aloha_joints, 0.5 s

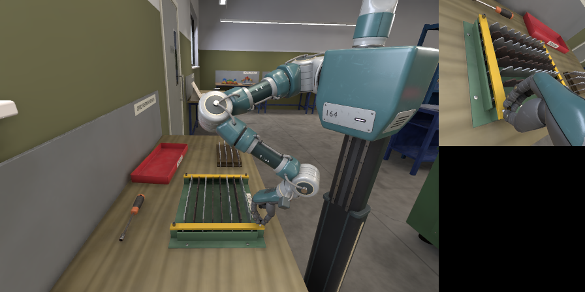R joints 74 9 -135 122 58 -99 -164, 270 -83 66, 0 -2 -100, 38 -92 2, 0, tips 15 37 124, 24 53 125, 6 52 125, -10 41 57, -22 41 51. Torso joints 879. Base. Camera 669 304 553, -47 -80 -38, -86 50 2
[1.299, 0.165, -2.363, 2.131, 1.012, -1.725, -2.863, 0.00, 0.015, 0.037, 0.124, 0.024, 0.053, 0.125, 0.006, 0.052, 0.125, -0.010, 0.041, 0.057, -0.022, 0.041, 0.051, 0.879, 0.000, 0.000, 0.000]

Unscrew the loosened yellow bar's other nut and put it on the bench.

[1.303, 0.189, -2.302, 2.124, 1.086, -1.739, -2.812, 0.00, 0.014, 0.046, 0.121, 0.023, 0.049, 0.124, 0.006, 0.049, 0.124, -0.010, 0.043, 0.055, -0.021, 0.041, 0.052, 0.879, 0.000, 0.000, 0.000]
